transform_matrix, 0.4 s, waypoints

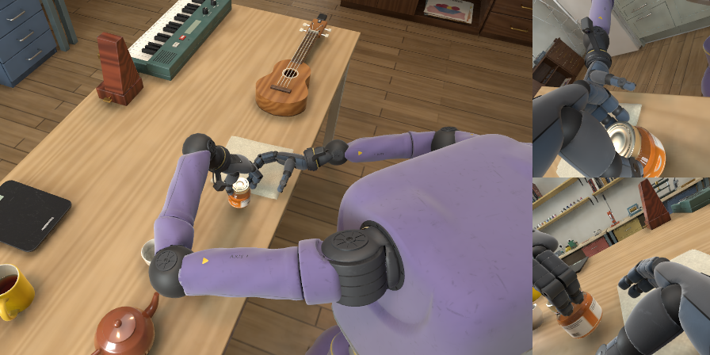R 524 207 62, -35 86 -36, 93 38 0, 83, tips 17 -9 105, 26 91 106, 7 91 106. L 499 294 95, 0 1 -100, -14 99 1, 43, tips 14 -10 105, 26 -69 107, 7 -69 107. Camera -148 547 962, 57 -29 -77, -41 -91 3
right matrix: -0.138 0.926 -0.352 0.524 0.332 0.378 0.864 0.207 0.933 0.003 -0.359 0.062; gripper: 0.083; thumb: 0.017 -0.009 0.105; index: 0.026 0.091 0.106; middle: 0.007 0.091 0.106
left matrix: -0.990 -0.141 0.004 0.499 -0.140 0.990 0.009 0.294 -0.005 0.008 -1.000 0.095; gripper: 0.043; thumb: 0.014 -0.010 0.105; index: 0.026 -0.069 0.107; middle: 0.007 -0.069 0.107

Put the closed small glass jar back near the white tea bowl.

right matrix: -0.139 0.925 -0.354 0.540 0.331 0.380 0.864 0.166 0.933 0.003 -0.359 0.090; middle: 0.007 0.091 0.107
left matrix: -0.935 -0.356 0.001 0.513 -0.356 0.935 0.009 0.348 -0.004 0.008 -1.000 0.114; gripper: 0.027; thumb: 0.016 -0.042 0.097; index: 0.026 -0.046 0.100; middle: 0.007 -0.056 0.104
